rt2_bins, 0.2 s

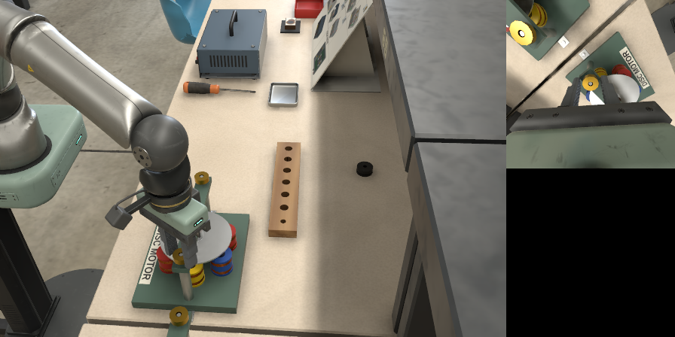R 527 -372 133, 0 0 -100, -82 57 0, 35. Camera 726 -932 782, -10 76 -64, 99 10 -4

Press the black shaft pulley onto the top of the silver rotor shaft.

0 132 133 140 127 129 132 174
